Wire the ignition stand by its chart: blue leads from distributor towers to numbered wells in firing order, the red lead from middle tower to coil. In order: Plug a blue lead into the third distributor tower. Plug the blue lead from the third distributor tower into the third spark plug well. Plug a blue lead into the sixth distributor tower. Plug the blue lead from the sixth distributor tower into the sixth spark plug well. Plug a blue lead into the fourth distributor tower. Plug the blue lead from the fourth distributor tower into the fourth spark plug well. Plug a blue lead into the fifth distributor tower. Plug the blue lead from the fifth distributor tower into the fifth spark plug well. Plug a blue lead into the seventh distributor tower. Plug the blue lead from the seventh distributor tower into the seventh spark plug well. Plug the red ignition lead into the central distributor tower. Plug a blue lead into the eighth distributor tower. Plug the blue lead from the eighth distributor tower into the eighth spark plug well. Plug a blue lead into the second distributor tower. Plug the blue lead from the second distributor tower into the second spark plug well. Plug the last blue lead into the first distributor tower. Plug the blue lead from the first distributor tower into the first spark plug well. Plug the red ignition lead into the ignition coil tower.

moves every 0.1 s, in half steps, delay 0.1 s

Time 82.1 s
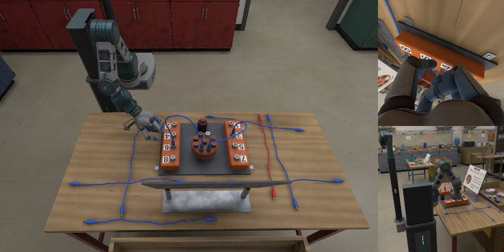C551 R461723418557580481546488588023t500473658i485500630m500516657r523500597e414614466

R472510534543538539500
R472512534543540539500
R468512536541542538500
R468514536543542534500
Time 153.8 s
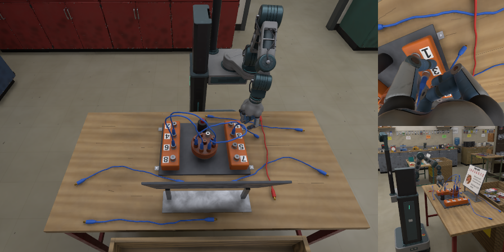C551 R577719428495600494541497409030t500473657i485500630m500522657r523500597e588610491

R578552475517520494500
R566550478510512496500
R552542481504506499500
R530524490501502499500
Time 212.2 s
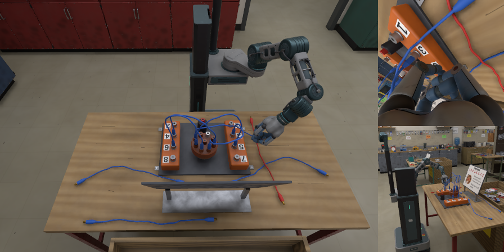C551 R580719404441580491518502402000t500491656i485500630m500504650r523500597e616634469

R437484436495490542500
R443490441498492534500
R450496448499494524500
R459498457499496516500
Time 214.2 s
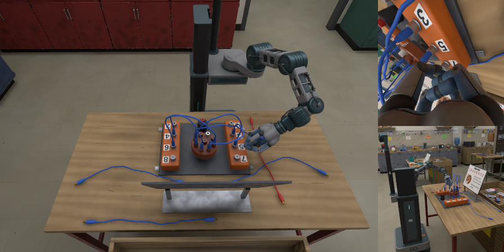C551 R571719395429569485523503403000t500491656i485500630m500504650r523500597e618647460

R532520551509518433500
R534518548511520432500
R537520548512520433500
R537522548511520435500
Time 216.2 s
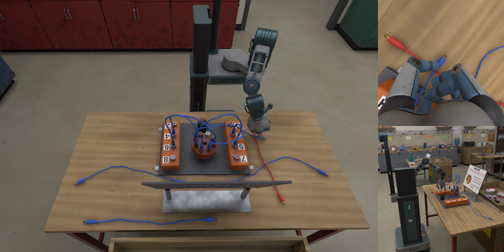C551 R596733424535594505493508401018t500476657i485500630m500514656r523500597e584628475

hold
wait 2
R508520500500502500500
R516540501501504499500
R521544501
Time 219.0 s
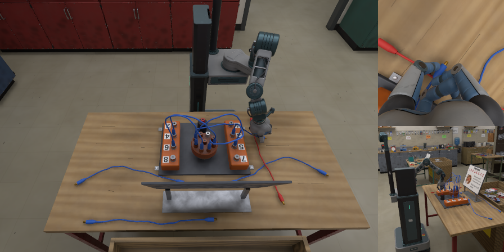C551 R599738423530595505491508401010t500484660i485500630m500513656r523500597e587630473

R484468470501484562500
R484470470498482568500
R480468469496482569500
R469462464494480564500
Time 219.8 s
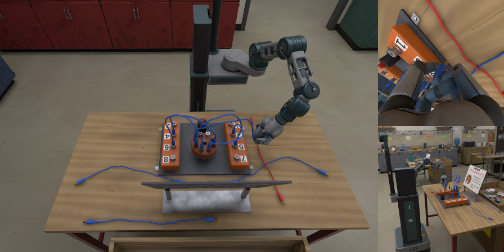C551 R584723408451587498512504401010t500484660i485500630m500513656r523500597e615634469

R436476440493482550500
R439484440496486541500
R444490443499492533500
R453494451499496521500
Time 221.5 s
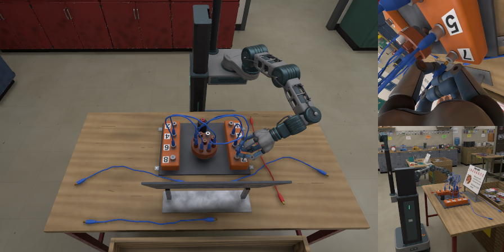C551 R560716385421559485524508403010t500484660i485500630m500513656r523500597e611659452

R500512500
R500512500
R500514500
hold
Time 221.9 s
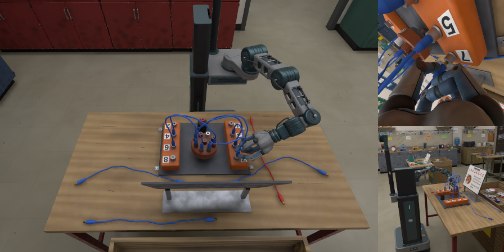C551 R560718385420558486523507403010t500484660i485500630m500513656r523500597e612662451

hold
hold
R500508500
R500514500
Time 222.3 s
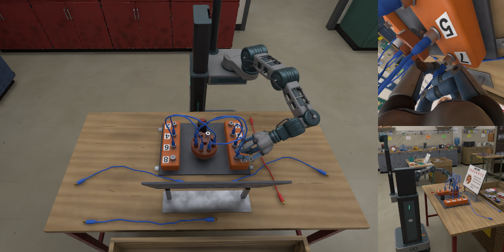C551 R560719385420558486523507403010t500484660i485500630m500513656r523500597e612662451

R501518499
R500524497
R499528499
R499526499
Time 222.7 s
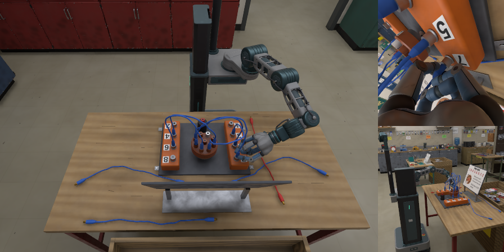C551 R560721385420558485523507403010t500483660i485500630m500512656r523500597e612664451

R499520499
R497516497
hold
hold
R499506499
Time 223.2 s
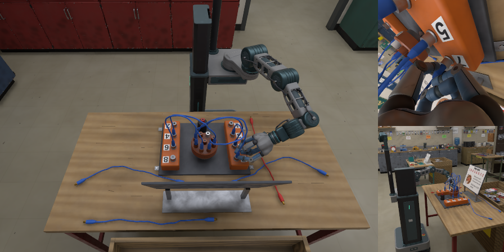C551 R560721385420558485523507403010t500483660i485500630m500512656r523500597e612664451

R499496499
R499496499
R499496499
R499496499499500499500
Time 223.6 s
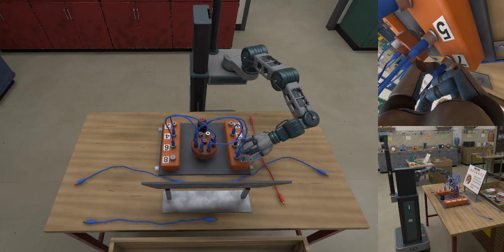C551 R560721385420558486523508403010t500483660i485500630m500513656r523500597e612663451

hold
hold
hold
Rt500490498m500507500
hold
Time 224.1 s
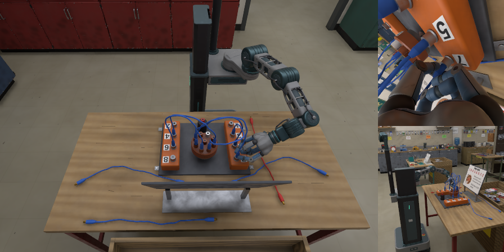C551 R560721385421559486523507403010t500483660i485500630m500513656r523500597e612662451

R499498499t500490498
Rt500487498m500505500
Rt500495500m500500501
Rt500500501m500497501
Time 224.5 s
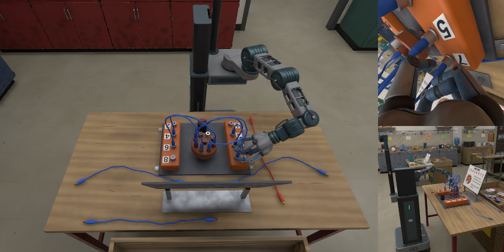C551 R559720384420559486523507403031t500470657i485500630m500519656r523500597e611662451

Rt500505500
Rt500504500m500497501
hold
Rt500501500
hold
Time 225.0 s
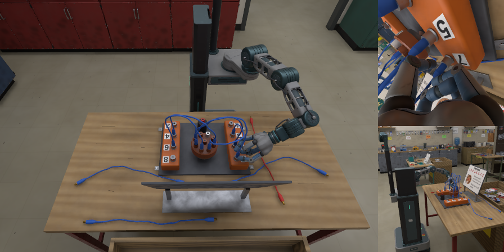C551 R560720384420559485523507403024t500473658i485500630m500516657r523500597e612662451

hold
R507498501
R516496504
R530492507
R537490511
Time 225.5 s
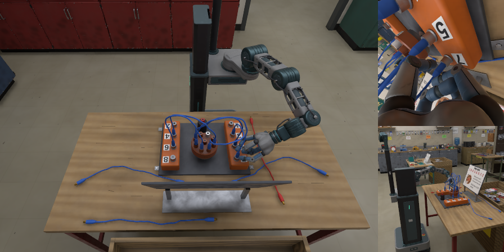C551 R562720385420559485523507403023t500473658i485500630m500516658r523500597e612662451

R534498528506498497500
R529508545510496496500
R526510559514494491500
R529512568525486483500
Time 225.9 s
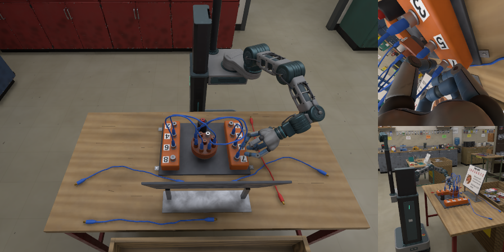C551 R568720390422560486525510404023t500473658i485500630m500516658r523500597e617657455

R530512572538478473500
R526508570544472467500
R523508562546470464500
R519508555546468461500
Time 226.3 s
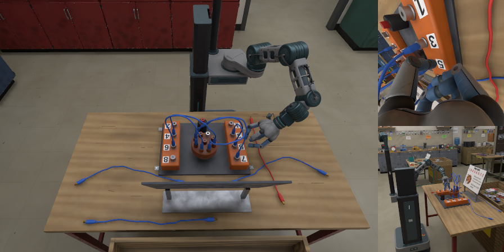C551 R576723406437577492545527415023t500473658i485500630m500516658r523500597e616638465

R519508552546466461500
R515508551546464461500
R516510549548464463500
R516512549549466467500
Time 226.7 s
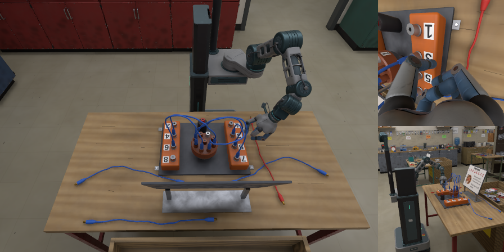C551 R581725417461592507572536440023t500473658i485500630m500516658r523500597e608628470

R517514551552466470500
R519516549553468471500
R519516549555470470500
R519518552553470468500
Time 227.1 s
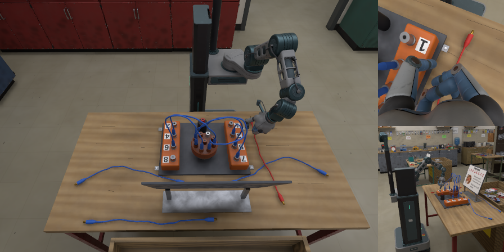C551 R585728429476591533590534473023t500473658i485500630m500516658r523500597e602629467

R520520559549472467500
R523520568542476468500
R525520569535482473500
R523520565522488480500e509512503
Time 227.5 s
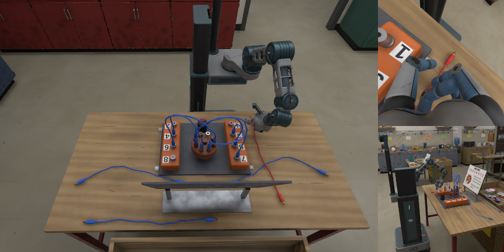C551 R590731441486582556598519498023t500473658i485500630m500516658r523500597e599634461

R520516554513494487500
R512508531
R503502508
hold
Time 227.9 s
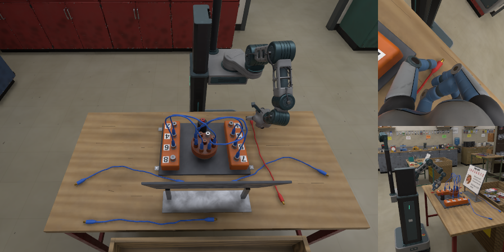C551 R595734452490576564599509505023t500473658i485500630m500516658r523500597e601635462

hold
R499522507500504500500
R497542514501508501500
R499546518
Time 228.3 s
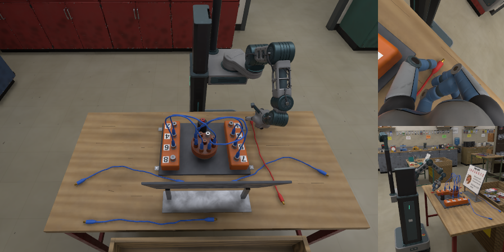C551 R594737453491576564600509503023t500473658i485500630m500516658r523500597e600635462

R503534517500504500500
R502524510
R500516503
R499510499
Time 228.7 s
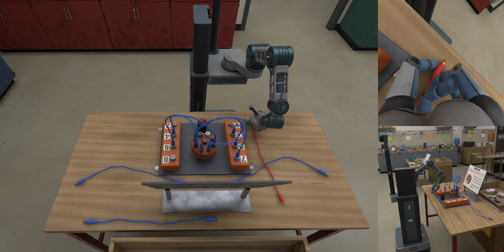C551 R595744456493576565600509501022t500473658i485500630m500515657r523500597e600639460

Rm500502501
Rm500504503
Rm500506504
hold
Rt500512500m500501502
Rt500515498m500487494
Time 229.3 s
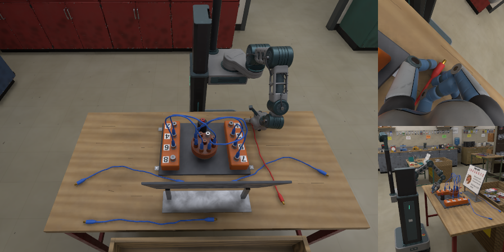C551 R595744456493575565600508501022t500473658i485500630m500514657r523500597e600640460

R497510500t500516497m500484491
Rt500518493
Rt500519492m500486492
Rt500519492
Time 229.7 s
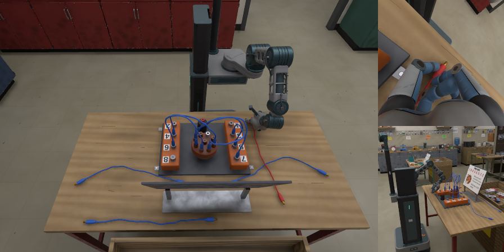C551 R595744456493576565600508501010t500483658i485500630m500513656r523500597e600640460

hold
Rt500516493
hold
hold
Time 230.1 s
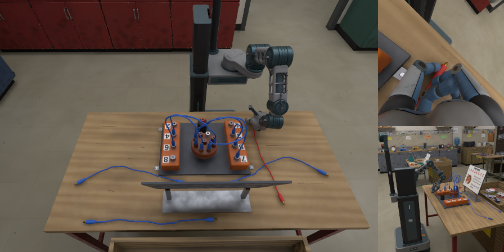C551 R595744456493576565600508500010t500485659i485500630m500514656r523500597e600640460

R499494499t500516492
R501478501
R513452515496498499500
R524430529493498496500
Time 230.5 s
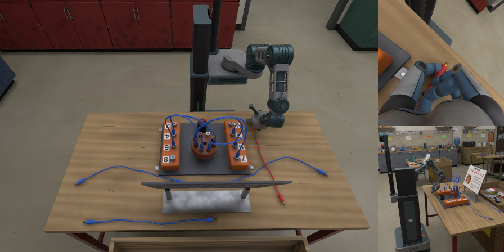C551 R595741456493576565600509500010t500487658i485500630m500516657r523500597e600638461

R530412535487498493500
R527402535480496489500
R523396534473494485500
R522394532469492483500
